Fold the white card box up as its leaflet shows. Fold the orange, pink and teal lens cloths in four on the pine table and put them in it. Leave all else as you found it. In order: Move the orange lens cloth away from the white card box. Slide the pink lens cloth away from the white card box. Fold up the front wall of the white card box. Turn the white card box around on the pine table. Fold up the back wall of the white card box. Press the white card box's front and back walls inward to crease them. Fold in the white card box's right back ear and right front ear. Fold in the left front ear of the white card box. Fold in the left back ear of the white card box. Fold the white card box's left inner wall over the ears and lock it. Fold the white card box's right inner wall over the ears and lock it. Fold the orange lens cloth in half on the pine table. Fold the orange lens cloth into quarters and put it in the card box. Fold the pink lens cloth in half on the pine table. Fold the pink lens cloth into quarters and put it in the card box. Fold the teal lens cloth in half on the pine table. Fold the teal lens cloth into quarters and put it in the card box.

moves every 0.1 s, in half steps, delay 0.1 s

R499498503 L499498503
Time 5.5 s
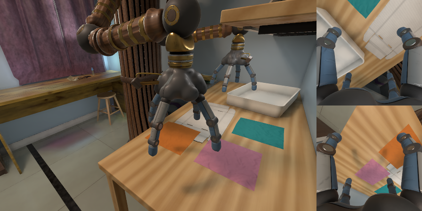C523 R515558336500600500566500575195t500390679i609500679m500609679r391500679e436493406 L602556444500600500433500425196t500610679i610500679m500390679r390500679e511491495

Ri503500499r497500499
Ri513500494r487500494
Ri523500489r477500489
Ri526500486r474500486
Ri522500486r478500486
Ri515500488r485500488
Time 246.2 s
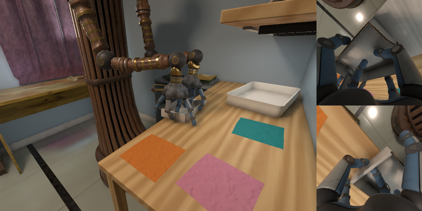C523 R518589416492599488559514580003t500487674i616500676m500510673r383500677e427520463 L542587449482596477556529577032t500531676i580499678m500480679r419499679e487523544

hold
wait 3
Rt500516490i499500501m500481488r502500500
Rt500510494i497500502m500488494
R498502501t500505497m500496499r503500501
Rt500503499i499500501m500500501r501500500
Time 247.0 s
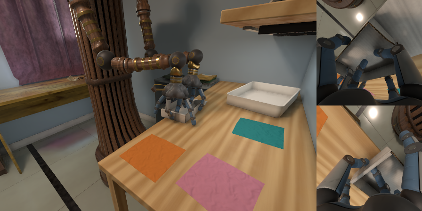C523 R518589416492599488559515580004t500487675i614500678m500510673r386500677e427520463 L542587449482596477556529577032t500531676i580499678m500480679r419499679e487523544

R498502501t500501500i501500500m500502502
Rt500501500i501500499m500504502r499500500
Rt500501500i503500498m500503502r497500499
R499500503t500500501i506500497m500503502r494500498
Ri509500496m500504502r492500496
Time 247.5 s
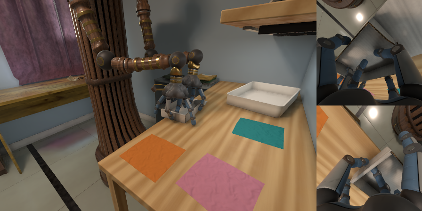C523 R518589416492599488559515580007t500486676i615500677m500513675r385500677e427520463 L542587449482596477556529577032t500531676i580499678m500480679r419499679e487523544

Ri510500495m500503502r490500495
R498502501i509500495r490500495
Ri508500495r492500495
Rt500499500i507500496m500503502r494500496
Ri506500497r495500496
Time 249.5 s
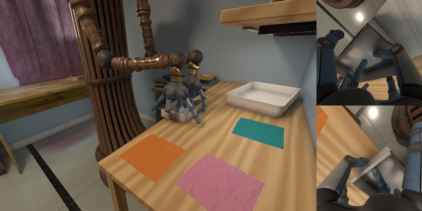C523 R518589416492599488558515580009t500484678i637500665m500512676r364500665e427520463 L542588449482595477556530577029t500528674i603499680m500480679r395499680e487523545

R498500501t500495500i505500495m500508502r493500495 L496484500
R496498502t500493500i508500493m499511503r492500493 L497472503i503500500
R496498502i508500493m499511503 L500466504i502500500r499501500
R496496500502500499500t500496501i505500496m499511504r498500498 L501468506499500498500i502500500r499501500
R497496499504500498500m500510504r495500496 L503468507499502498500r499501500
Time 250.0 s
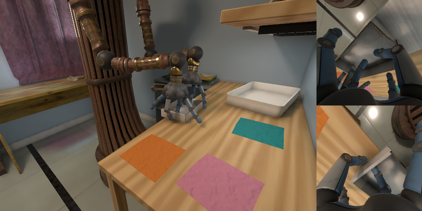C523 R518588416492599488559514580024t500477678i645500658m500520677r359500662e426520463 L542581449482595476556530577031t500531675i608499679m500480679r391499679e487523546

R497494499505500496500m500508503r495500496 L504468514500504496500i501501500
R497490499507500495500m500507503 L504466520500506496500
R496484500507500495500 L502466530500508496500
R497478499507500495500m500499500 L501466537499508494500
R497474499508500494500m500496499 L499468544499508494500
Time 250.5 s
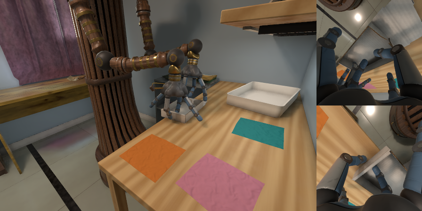C523 R518585416496600494559507581033t500476679i646500657m500528681r355500659e425520462 L543572456485596476562528573031t500531675i609500679m500480679r391500679e485524549

R497468499508500494500m500496498 L499472548499508494500
R498468501510500493500 L498478551499508494500
R500470500510500493500m500498499 L498486551499508494500
R497476499510500493500 L497494549500508496500
R498480501508500494500 L496498547500508496500
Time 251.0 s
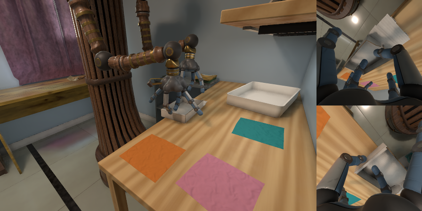C523 R518577416502600503559496581029t500476679i646500657m500524679r355500659e424520461 L544567469489597476569524568031t500531675i609500679m500480679r391500679e481525559

R503486507508500494500 L496500547500508496500
R512490517507500495500 L496500547500508496500
R519494524507500495500 L495502548498510496500
R524494531507500495500 L493504549498510494500
R525494533507500495500 L492504547499508494500
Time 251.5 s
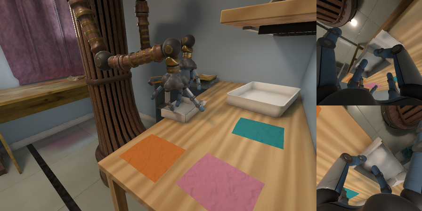C523 R522575421507599509559488580028t500476679i646500657m500524679r355500659e425520461 L543568482492597476576522561031t500531675i609500679m500480679r391500679e475525569

R523496534507500495500 L490506548500508496500
R522502530507500495500 L490508548498508496500
R520506526505500496500 L490510548498508496500
R517510525503500497500 L489512546500508496500
R517516525503500497500 L489514544500508496500
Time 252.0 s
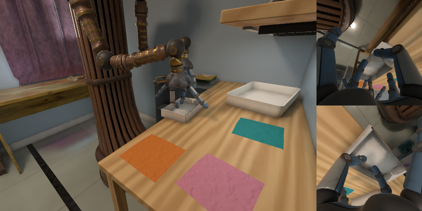C523 R529576429511598514558482580028t500476679i646500657m500524679r355500659e427520462 L541570495494597475581519555031t500531675i609500679m500480679r391500679e468524579

R516520521505500496500e510498509 L489516544498506496500
R512520517 L489516544498506496500
R507520510 L489518540500506496500
R502520506501500497500 L487520536500506496500
R501520502 L488520533498506496500
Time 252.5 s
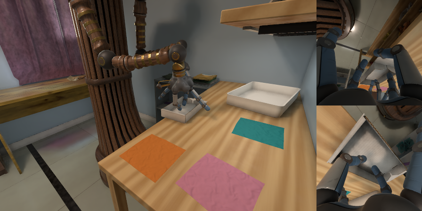C523 R532582433513598516558479579028t500476679i646500657m500524679r355500659e428519463 L539575506496597475585516550031t500531675i609500679m500480679r391500679e461522589

R497520499502500499500 L488518533499506498500
R497518499 L489518531499504498500
R498514501 L491516525498504496500
R496508502 L494510516
hold
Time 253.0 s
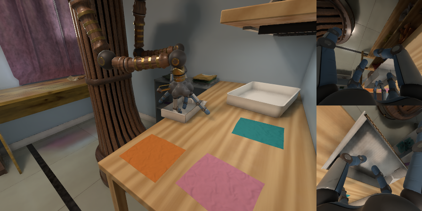C523 R532587433513598517558478579028t500476679i646500657m500524679r355500659e428519463 L537580514497596474587515546031t500531675i609500679m500480679r391500679e457520596

hold
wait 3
R498500501
hold
R497500499
hold
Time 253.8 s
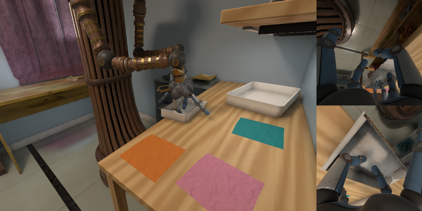C523 R532587433513598517557478579028t500476679i646500657m500524679r355500659e428519463 L537580514497597474587515546031t500531675i609500679m500480679r391500679e457520596

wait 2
R498502501
R498506501
R498508501
R498510501
R498510501
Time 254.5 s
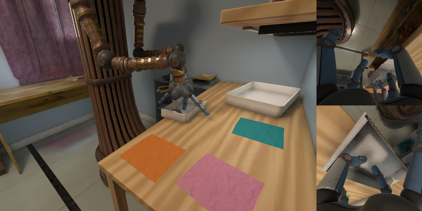C523 R532588433513598517558479579026t500478678i646500657m500524679r355500659e428519463 L537580514497596474587515546031t500531675i609500679m500480679r391500679e457520596

R499512503
Rt500497502
R499512503t500495502
Rt500495503
R500514504t500494503
Rt500493504
Rt500492505
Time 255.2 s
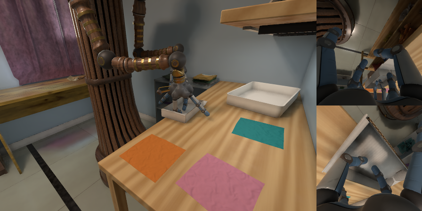C523 R532588433512598516558480579024t500480677i646500657m500524679r355500659e428519463 L537580514497597474587515546031t500531675i609500679m500480679r391500679e457520596

Rt500491505
Rt500490505
Rt500490505
Rt500489506 Lt500504502i502500499m500496502r497500499
Rt500489506 Lt500523508i512500495m500474508r488500495
Rt500488506 Lt500546509i517500492m500442508r483500492
Rt500488506 Lt500566503i523500487m500423500r477500488
Rt500487506 Lt500555496i523500486m500434493r477500486
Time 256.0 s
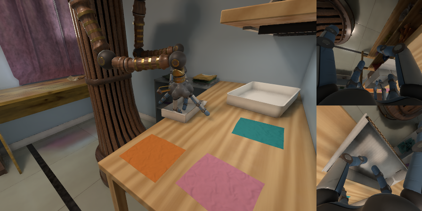C523 R532588433512598516558480579025t500479678i646500657m500524679r355500659e428519463 L537580514497596474587515546102t500565685i622500674m500443688r378500674e457520596

Li520500486r481500487
Rt500486506 Lt500513496r488500490
hold
Rt500485506 Lt500502499i505500496
Li503500497r496500496
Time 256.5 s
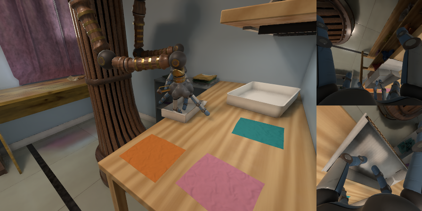C523 R532588433512598516558480579026t500478678i646500657m500524679r355500659e429519463 L537580514497597474587515546196t500610679i642500662m500391680r357500660e457520595

Li504500496
R496516502t500485507 L497502503t500491500m500505499r497500497
Rt500485507 L494508511t500487500m500511499
R496514502t500484507 L490512517t500488500m500511499
L487516521t500492500m500511500
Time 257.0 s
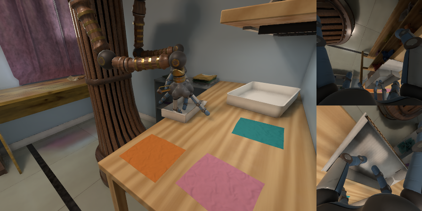C523 R533588433512598516558480579026t500478678i646500657m500524679r355500659e428519463 L536581515497597474587515546181t500600679i646500657m500399679r358500661e455519597

L490518522t500495500m500512500
L490522522t500496500m500512500
Rt500485506 L490524522t500495500m500512500
L489526520t500493500m500512500
L490530517t500492500m500512500
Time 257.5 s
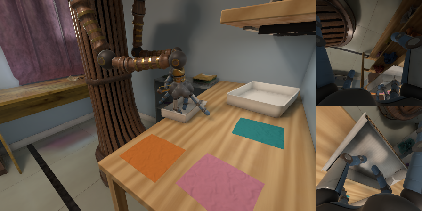C523 R533587433512598516558479579027t500477679i646500657m500524679r355500659e428519463 L534587521497596474587515546155t500590679i646500657m500416679r358500661e452517602

L491532515t500492500m500512500
L494534511t500492500m500512500
Rt500485505 L495536509t500492500m500512500
L495538504t500492500m500512500
Rt500486505 L493540505t500491500m500512500
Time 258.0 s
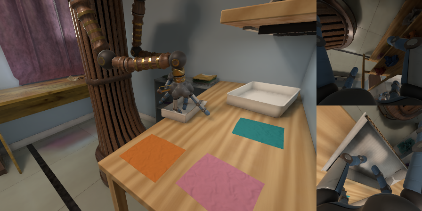C523 R533587433513598516558479579027t500477678i646500657m500524679r355500659e428519463 L532597525497596474587515546124t500578679i646500657m500434679r358500661e451516603

L496540502t500492500m500512500
L499538498t500489500m500512500
L503534492t500488500m500512500
R496516500t500487506 L506524489t500488500m500512500
L508514483t500488500m500512500
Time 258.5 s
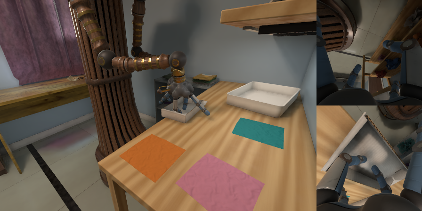C523 R533588433513598516558479579027t500477678i646500657m500524679r355500659e428519463 L533608524497596474587515546090t500561679i646500657m500452679r358500661e453517601

L509504481t500487500m500513500
L510500478t500487500m500513500
L512498477t500487500m500513500
L510496483t500487500m500506500
L505492491t500487500m500506500
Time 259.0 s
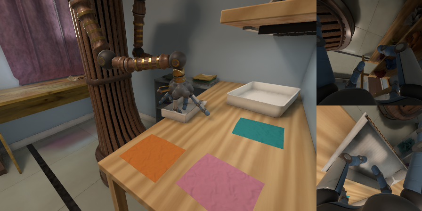C523 R533588433512598516558479579027t500477678i646500657m500524679r355500659e428519463 L536609519497596474587515546052t500541679i646500657m500470679r358500661e456519597

L502488499t500487499m500504499
L501484502t500497499i499500501m500506498
L500482500t500490495i495500505m500519491r499500499
L501482497t500483491i493500506m500528484r502500502
L503480497t500481490i492500506m500528483r506500504
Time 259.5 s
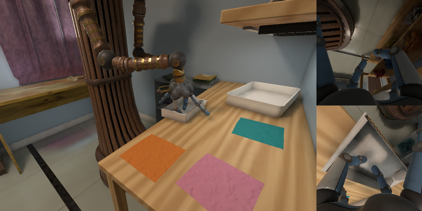C523 R533588433513598516558479579027t500477678i646500657m500524679r355500659e428519463 L536605518497597474587515546022t500526676i644500659m500484675r360500663e456519597

L504480494t500489494i492500506m500515491r507500505
L502480495t500498500i492500506m500500501r506500504
L501478493500500500500t500511508i509500493m500475513r489500491
Rt500487507 L499476494t500509507m500476513r485500488
L498476490r483500486
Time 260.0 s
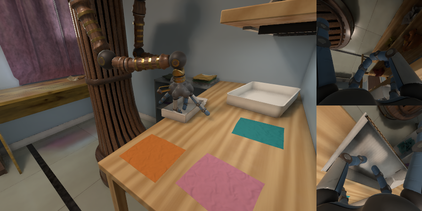C523 R533588433513598516558479579027t500477678i646500657m500524679r355500659e428519463 L537600517497597474587515546011t500519676i640500663m500489672r366500667e456519597

L497478488r486500488
L495478489i501500499r488500489
L495480489r489500490
L495480489
Rt500486505 L493482488t500502500
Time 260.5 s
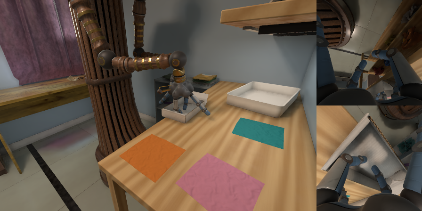C523 R533587433513598516558479579026t500478679i646500657m500524679r355500659e428519463 L537594514497597474587515546028t500523679i646500658m500476679r350501654e457520596

L493484488r495499495
L493486488
L493486488r497499497
L493488490r500499500
L494490492r502499503
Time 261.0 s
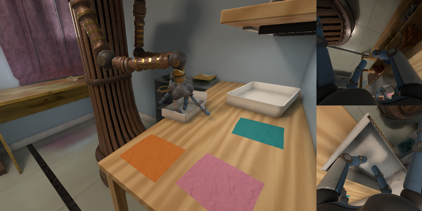C523 R533588433513598516558479579026t500478678i646500657m500524679r355500659e428519463 L535590511497597474587515547030t500525679i646500658m500476679r347501650e457520596

L493492494r504499504
Lr503499503
L497498499r501499501
hold
R493518503 Lr499498498
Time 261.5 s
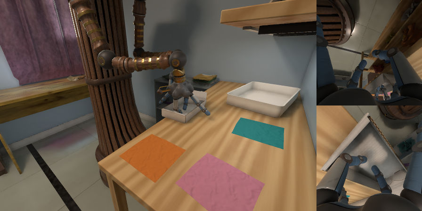C523 R533588433513598516558479579026t500478678i646500657m500524679r355500659e428519463 L535589511497597474587515547030t500525679i646500658m500476679r353501656e457520596

Lr498498498
Lr499498499
L497500499r499498499
L497500497r499499498
hold
Lr497499497
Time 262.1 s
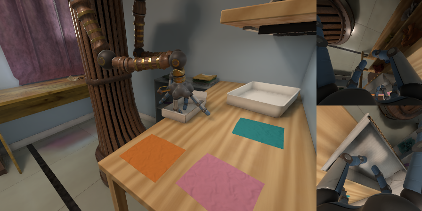C523 R533588433513598516558479579026t500478678i646500657m500524679r355500659e428519463 L534589510497596474587515547030t500525679i646500658m500476679r355500659e457520596

Lr496499496
hold
L498496494r495499495
L495494489r495499494
L494492485
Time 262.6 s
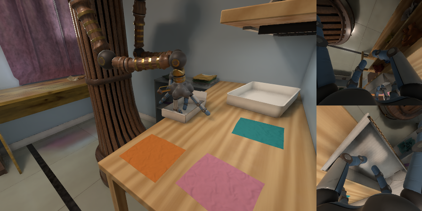C523 R533588433513598516558479579026t500478678i646500657m500524679r355500659e428519463 L534589509497597474587515547030t500525679i646500658m500476679r357500660e457520596

L494490485r494499493
Rt500485506 L490490482r494499493
L489490481r493499491
L489492481r491499490
L487494480500500500500r490499489
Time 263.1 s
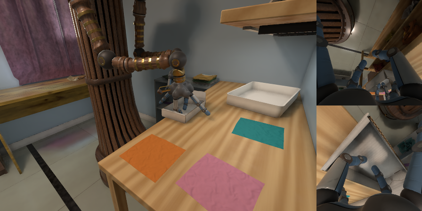C523 R533588433513598516558479579026t500478678i646500657m500524679r355500659e428519463 L532587505497597474587515547030t500525679i646500658m500476679r356500660e458520594

L485494480500498500500r490499488
L483496481500498500500r490499488
L482498479500496500500r490499488
L484498479500496500500r491499488
L484498479r491499488
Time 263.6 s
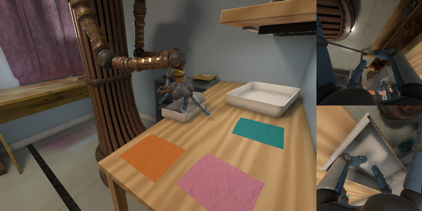C523 R533588433513598516558479579027t500477678i646500657m500524679r355500659e428519463 L528586500498597474585515550030t500525679i646500658m500476679r350500653e458521594

L484498479499498498500r491498488
L485500480r492498489
L487502480r493498490
Rt500486506 L489506481
L489508485r495497492
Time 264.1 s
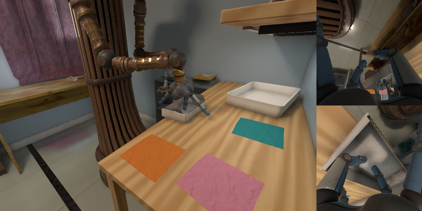C523 R533588433513598516558479579027t500477678i646500657m500524679r355500659e428519463 L525586495499596473584515552030t500525679i646500658m500476679r346501649e459521593

L491510489r496497493
L494510492r496497494
L496506495r497498495
Lr497498495
Lr498499496
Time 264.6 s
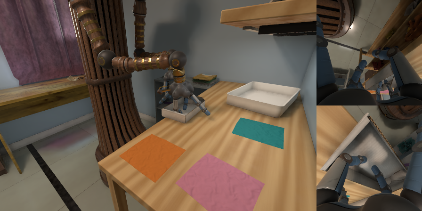C523 R533588433513598516558479579027t500477678i646500657m500524679r355500659e428519463 L524588493499596473584515552030t500525679i646500658m500476679r345499648e459521593

Lr498499496
Lr498499497
L501492506r499499497
L506484515r499499497
L511482521r499499497
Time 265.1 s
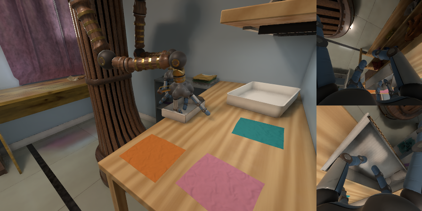C523 R533588433513598516558479579026t500478678i646500657m500524679r355500659e428519463 L525586494499596473584515552030t500525679i646500658m500476679r347500650e459521593

L515486524
L521490528503502501500r498499496
L526492530r497500495
L528496534r497500495
L528496536
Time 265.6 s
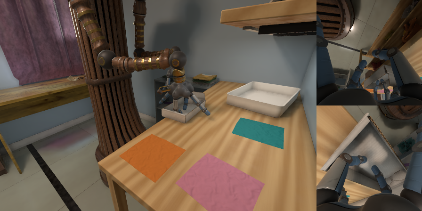C523 R533588433513598516558479579026t500478678i646500657m500524679r355500659e428519463 L531584502498596474585515551030t500525679i646500658m500476679r348499652e458521594

L529494533500496504500r496500494
L528492529499492509500r497501495
L527490528498488512500r501501501
L528488525498486512500r502501502
L527486517499486513500r502500502
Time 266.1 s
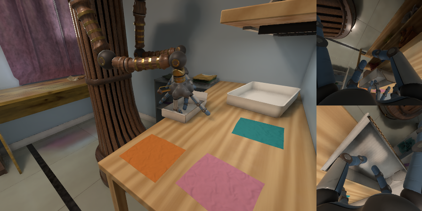C523 R533588433513598516558479579027t500477678i646500657m500524679r355500659e428519463 L540581510493596472579523557030t500525679i646500657m500476679r352500656e460522590

L524488509497486514500
L526492500497488512500r499500499
L526494489497488512500r499500499
L535494476497488512500
L542494467497490512500
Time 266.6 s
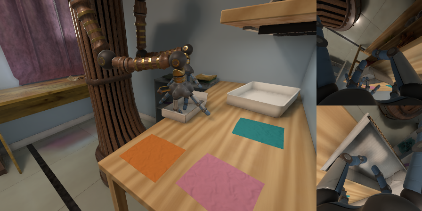C523 R533588433513598516558479579027t500477678i646500657m500524679r355500659e428519463 L547579509484593468567534565030t500525679i646500657m500476679r355500658e467524580

L549494462497490512500
L552496458498490510500
L548496460498490510500
L542498462498492510500
L540500465497496508500
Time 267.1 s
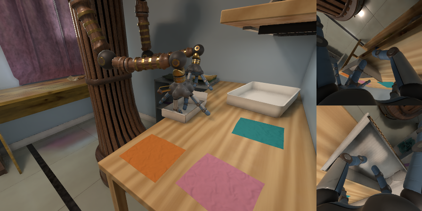C523 R533588433513598516558479579027t500478678i646500657m500524679r355500659e428519463 L560579498477590463557543570030t500525679i646500657m500476679r355500659e481525564

L537500469496500506500
Rt500486507 L533502471496500506500
L529504472498500505500
L528504473500500504500
L525504476499500503500
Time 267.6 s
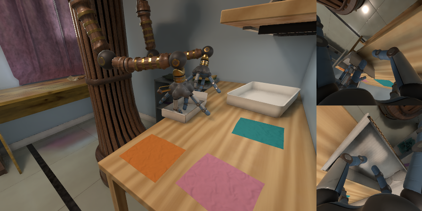C523 R533588433513598516558479579026t500478678i646500657m500524679r355500659e428519463 L569580489471587461554549568030t500525679i646500657m500476679r355500659e492523552

L521504478497500503500
L518504481497500503500
Rt500485506 L510500489
R493516503
hold
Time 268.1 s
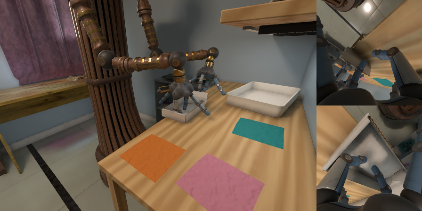C523 R533587433513598516558479579026t500478678i646500657m500524679r355500659e428519463 L573580486468586460553551568030t500525679i646500657m500476679r355500659e497522548

hold
L493498494
L489498490
Rt500485505 L486498488502500499500
L484496489
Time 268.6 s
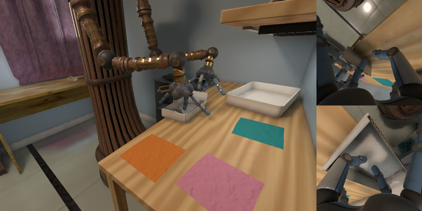C523 R533587433513598516557479579026t500478678i646500657m500524679r355500659e428519463 L572580484469586460553551568030t500525679i646500657m500476679r355500659e496522548

L484496487
Rt500486506 L483496486
R492518501 L482494484
L481492482502500499500
L481492482
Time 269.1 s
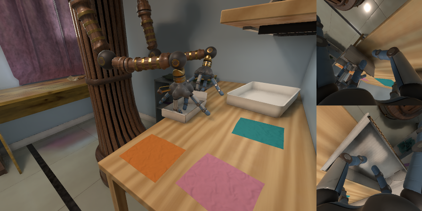C523 R533588433513598516557479579026t500478678i646500657m500524679r355500659e428519463 L567579480469587461553550568030t500525679i646500657m500476679r355500659e493522549

L481492482
L482492479501502497500
L482488477503502497500m500499500
L482486477505500496500
L482486477505500496500
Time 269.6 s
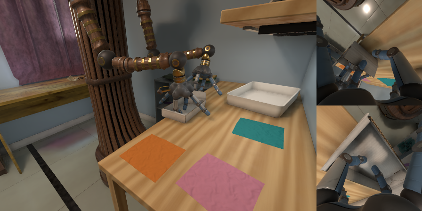C523 R533588433513598516558479579026t500478677i646500657m500524679r355500659e428519463 L563576475471588463555547569030t500525679i646500657m500476678r355500659e491523550

L481490476504500498500
Rt500485507 L479494476504500498500m500498501
L481498476
L481500476501500497500
L480502474
